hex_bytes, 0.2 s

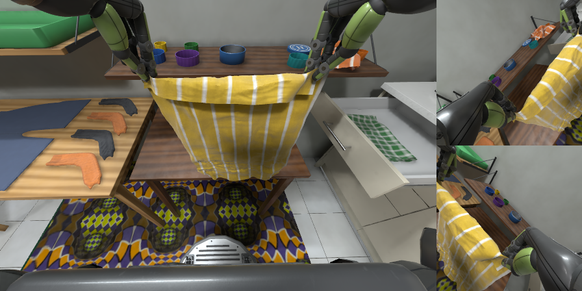R 173 111 272, -7 98 18, -34 -19 92, 0, tips 15 36 125, 22 50 125, 4 51 126, -13 48 122, -27 49 110. L -126 112 266, 8 98 18, -32 20 -93, 0, tips 13 -39 125, 22 -49 125, 4 -50 125, -13 -47 122, -27 -49 109. Base. Head -1 50. Camera 1327, 0 77 64, 100 0 0

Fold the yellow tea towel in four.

800800800800800800FFF800800800800800800800800800800800800800800800800800800800800800FFF800800800800800800800800800800800800800800800800800800800800
